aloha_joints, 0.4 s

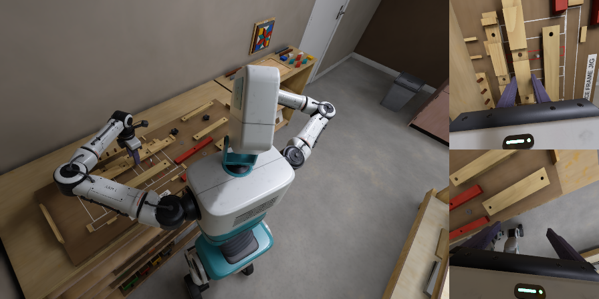R joints 112 70 -95 122 -75 100 -110, 360 -301 157, 0 0 -100, -30 -96 0, 128. L joints 102 49 -103 94 97 -85 -30, 494 266 80, 0 0 -100, -96 -27 0, 38. Torso joints 372. Base. Camera -257 309 984, 52 -39 -76, -50 -86 11
[1.780, 0.853, -1.794, 1.648, 1.701, -1.492, -0.521, 0.29, 1.951, 1.215, -1.651, 2.129, -1.314, 1.737, -1.912, 1.00, 0.372, 0.000, 0.000, 0.000]

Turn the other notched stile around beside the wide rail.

[1.868, 0.883, -1.780, 1.697, 1.760, -1.570, -0.209, 0.00, 1.951, 1.215, -1.651, 2.129, -1.313, 1.737, -1.911, 1.00, 0.372, 0.000, 0.000, 0.000]
